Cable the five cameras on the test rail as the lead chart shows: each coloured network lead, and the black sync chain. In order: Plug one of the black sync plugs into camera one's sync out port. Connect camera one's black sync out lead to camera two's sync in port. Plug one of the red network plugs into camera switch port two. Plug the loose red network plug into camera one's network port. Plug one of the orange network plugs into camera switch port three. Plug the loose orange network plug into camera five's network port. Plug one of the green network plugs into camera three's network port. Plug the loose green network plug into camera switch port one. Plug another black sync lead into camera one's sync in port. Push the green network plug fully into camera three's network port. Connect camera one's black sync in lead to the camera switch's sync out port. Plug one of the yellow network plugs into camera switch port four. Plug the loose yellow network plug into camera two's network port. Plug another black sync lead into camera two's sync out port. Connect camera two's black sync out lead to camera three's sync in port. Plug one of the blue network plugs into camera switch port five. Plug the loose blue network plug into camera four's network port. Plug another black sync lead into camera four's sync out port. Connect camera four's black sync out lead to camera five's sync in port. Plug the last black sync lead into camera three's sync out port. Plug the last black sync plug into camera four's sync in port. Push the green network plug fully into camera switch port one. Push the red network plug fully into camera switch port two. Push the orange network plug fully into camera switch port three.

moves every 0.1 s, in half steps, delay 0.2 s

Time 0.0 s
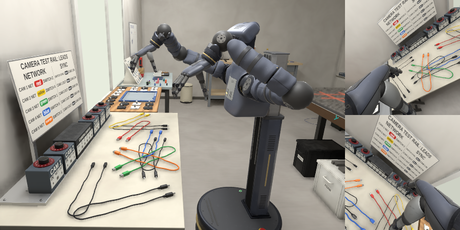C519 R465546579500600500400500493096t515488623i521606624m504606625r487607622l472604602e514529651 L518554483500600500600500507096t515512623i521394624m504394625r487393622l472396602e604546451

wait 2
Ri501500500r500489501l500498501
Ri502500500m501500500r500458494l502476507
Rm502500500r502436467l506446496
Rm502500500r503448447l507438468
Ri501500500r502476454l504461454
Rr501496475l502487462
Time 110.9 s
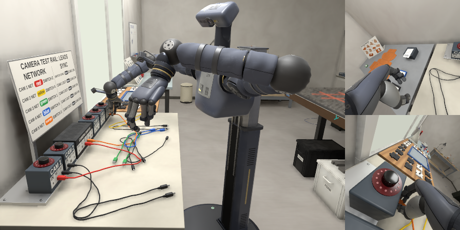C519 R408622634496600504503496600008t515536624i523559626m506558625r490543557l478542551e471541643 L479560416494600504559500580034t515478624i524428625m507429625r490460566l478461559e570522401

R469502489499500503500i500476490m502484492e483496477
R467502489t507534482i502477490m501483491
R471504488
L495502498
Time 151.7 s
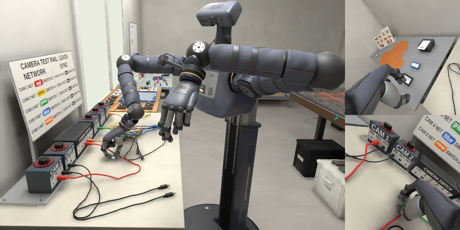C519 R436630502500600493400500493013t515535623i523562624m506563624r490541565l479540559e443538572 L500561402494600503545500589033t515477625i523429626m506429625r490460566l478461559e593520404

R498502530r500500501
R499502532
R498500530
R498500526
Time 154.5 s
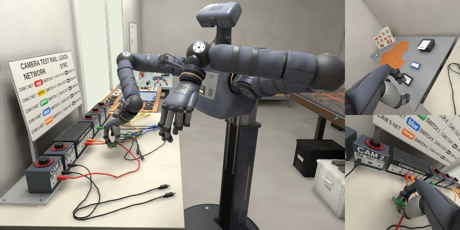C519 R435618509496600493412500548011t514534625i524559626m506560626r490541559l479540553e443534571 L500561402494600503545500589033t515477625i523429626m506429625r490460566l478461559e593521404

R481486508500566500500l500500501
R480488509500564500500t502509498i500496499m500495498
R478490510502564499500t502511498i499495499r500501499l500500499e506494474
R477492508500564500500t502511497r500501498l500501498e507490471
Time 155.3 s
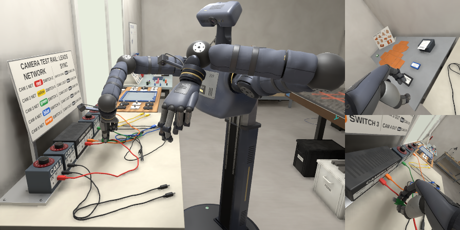C519 R426614513493600499488500599010t514534625i523558626m506561626r490542558l478541552e445537560 L500561402494600503545500589033t515477625i523429626m506429625r490460566l478461559e593521404

R470514500t501504499r500499503l501499502
R477506499t502504499r500499503l501499503
R487500500i500499500r500499503
Rl500500502
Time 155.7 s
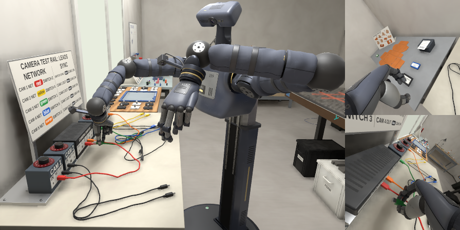C519 R420617513494600500501500600012t513533625i524558625m506561626r490541560l479540554e446541557 L500561402494600503545500589033t515477625i523429626m506429625r490460566l478461559e593521404

Rt502505499
Ri499498499
hold
hold
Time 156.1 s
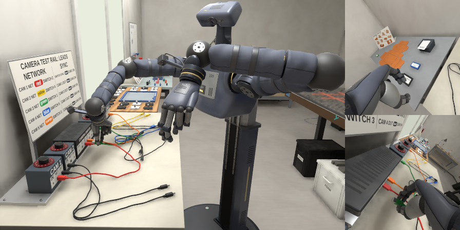C519 R419617513493600500501500600012t514533625i524559626m506561626r490541562l479540556e446541557 L500561402494600503545500589033t515477625i523429626m506429625r490460566l478461559e593521404

R500500500
Rt502506498m500496498
hold
Rr500500499
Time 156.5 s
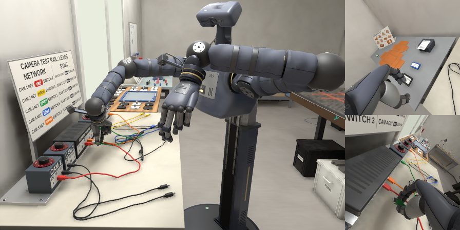C519 R419617513493600500501500600012t514533625i524558625m506561626r490541562l478540556e446541557 L500561402494600503545500589033t515477625i523429626m506429625r490460566l478461559e593521404

Rt502508498i500497499m499495498l500500499
Rt502511497i499495499m499494498r500501497l500501498
Rt502513496m499493497
Ri499494498r500501497l501501498
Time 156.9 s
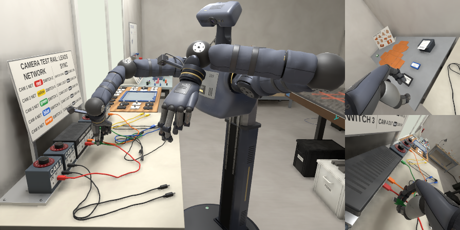C519 R419617513493600500501500600011t514534624i524558625m506561626r490541561l478540556e446541557 L500561402494600503545500589033t515477625i523429626m506429625r490460566l478461559e593521404

Rt502511497r500501497l500501498
Rt502510497i499495498m500494497
Rl500500498
Ri499496499r500501499
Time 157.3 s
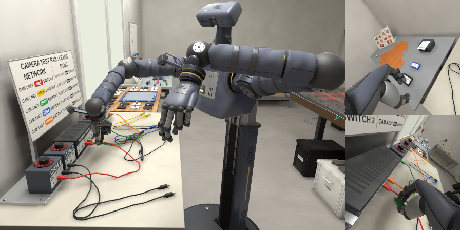C519 R419617513493600500501500600010t514534624i524558625m506561626r490542558l478542553e446541557 L500561402494600503545500589033t515477625i523429626m506429625r490460566l478461559e593521404

Rm500494498
hold
hold
hold
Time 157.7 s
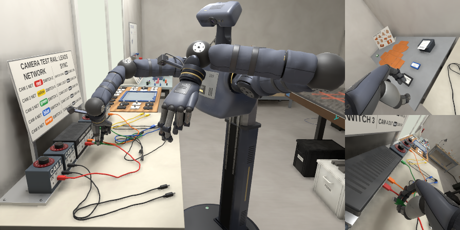C519 R419617513493600500501500600011t514534624i524558626m506561626r490543556l478541551e446541557 L500561402494600503545500589033t515477625i523429626m506429625r490460566l478461559e593521404

hold
Rt502509498
Rt502508498
Rm499495498
Ri500497499r500500501l501500501
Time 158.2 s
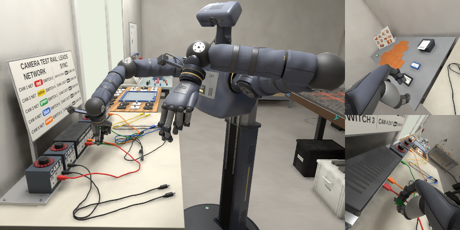C519 R419617513493600500501500600011t514534624i524558626m507561626r490543556l478541551e446541557 L500561402494600503545500589033t515477625i523429626m506429625r490460566l478461559e593521404

Rt502507498r500499501
Rm500496498r500499502l501499502
hold
Rt501507498r500500502
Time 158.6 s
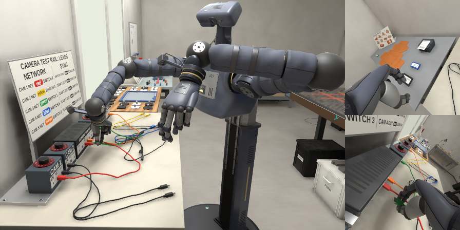C519 R419617513493600500501500600011t514534625i524558626m506561626r490543557l479541552e446541557 L500561402494600503545500589033t515477625i523429626m506429625r490460566l478461559e593521404

Rm500495498l500500501
Rt501508498
Rr499500499
Rl500500499
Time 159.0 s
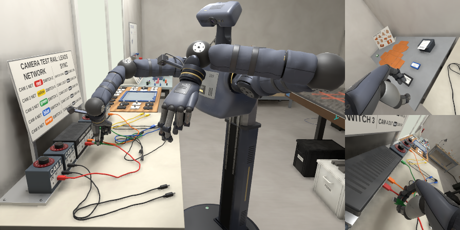C519 R419617513493600500501500600011t514534624i524558625m506561626r490542559l479541553e446541557 L500561402494600503545500589033t515477625i523429626m506429625r490460566l478461559e593521404

Rt502508498
hold
hold
R499500503 B500500501
R498500505500502500500 L504500498 B500500504
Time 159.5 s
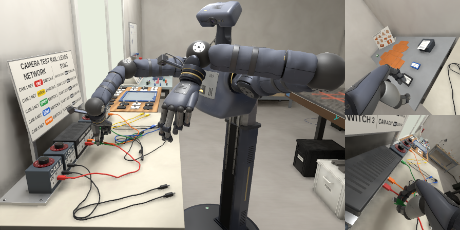C519 R419617513493600500501500600011t514534624i524558625m507561626r490542558l478541553e446541557 L500561402494600503545500589033t515477625i523429626m506429625r490460566l478461559e593521404

R499500510 L509500495500498500500 B500500509
R499498512500504500500 L517500493500496500500 B500500514
R499498514 L520500491500496500500 B500500517
R497498520500504500500 L519500492 B500500519
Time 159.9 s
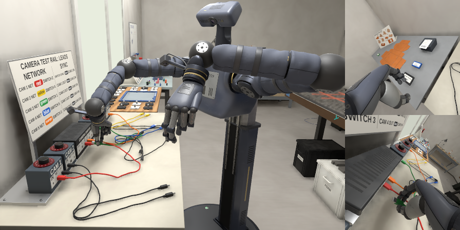C519 R419617512493600500500500600011t514534624i524558625m507561626r490542558l478541553e446541556 L504561400494600503543500590033t515477625i523429626m506429625r490460566l478461559e596521404

R495500525500506500500 L513498495500498500500 B500500520
R494500531500506500500 L506498499 B500500519
R492500532500506500500 L500500500 B500500516
R494500531500506500500 L492500502 B500500512
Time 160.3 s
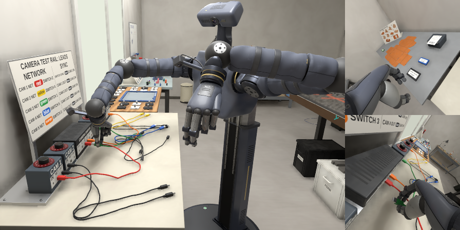C519 R420617508493600500498500600011t514534624i524558625m507561626r490542558l478541553e444541553 L515561395493600502536500593033t515477625i523429626m506429625r490460566l478461559e606523406

R495500528500506500500 L487500505500502500500 B500500508
R495500525500504500500 L481500508500504500500
R495500521500504500500 L481500508500504500500
R495500516500504500500 L483500507
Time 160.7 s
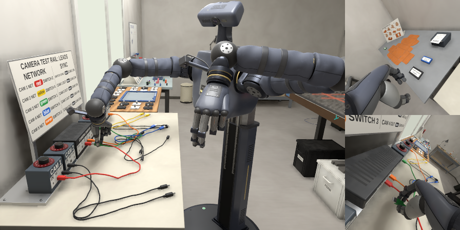C519 R419617510493600500499500600011t514534624i524558625m507561626r490542558l478541553e441540554 L518561394493600502533500594033t515477625i523429626m506429625r490460566l478461559e610523408

R497500511 L488500504500502500500
hold
hold
hold
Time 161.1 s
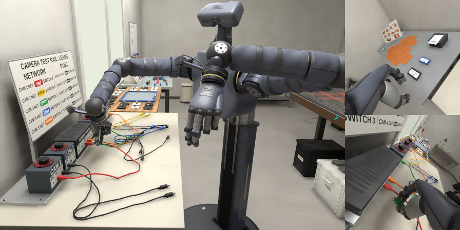C519 R418617513493600500501500600011t515534625i524558626m507561626r490542558l478541553e441540557 L515561396494600502535500594033t515477625i523429626m506429625r490460566l478461559e608521407

hold
hold
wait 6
Rm499496498r500500501l501500501
hold
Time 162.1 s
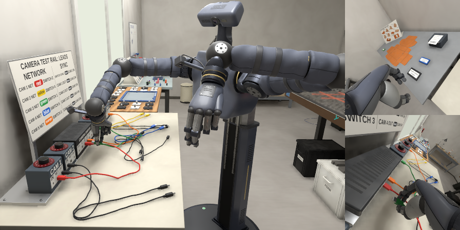C519 R418617513493600500501500600011t515534625i524558626m507560626r490542558l478541553e441540557 L515561396493600502535500594033t515477625i523429626m506429625r490460566l478461559e607521407

hold
hold
Rr500500499l500500499
Rt501509498i499496499
